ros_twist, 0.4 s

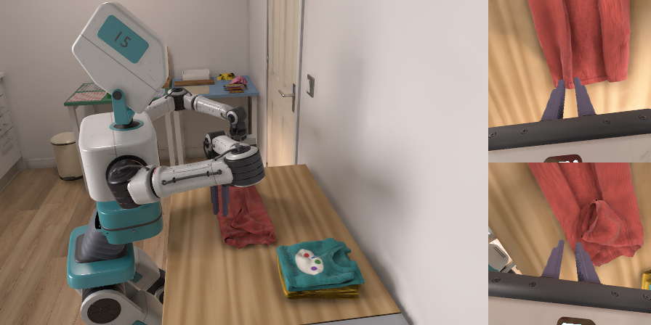R 330 -80 79, 0 0 -100, 74 -67 0, 24. L 499 181 62, 7 -2 -100, -98 21 -7, 20. Base. Camera 49 -1171 795, 29 86 -43, 94 -33 -2

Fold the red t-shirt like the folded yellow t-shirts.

right_twist: {linear: {x: 0.062, y: -0.065, z: 0.014}, angular: {x: 0.01, y: 0.00, z: -0.45}}
right_gripper: {position: 0.028}
left_twist: {linear: {x: 0.082, y: -0.016, z: -0.016}, angular: {x: 0.03, y: 0.17, z: 0.00}}
left_gripper: {position: 0.020}
cmd_vel: {linear: {x: 0.000, y: 0.000}, angular: {z: 0.000}}
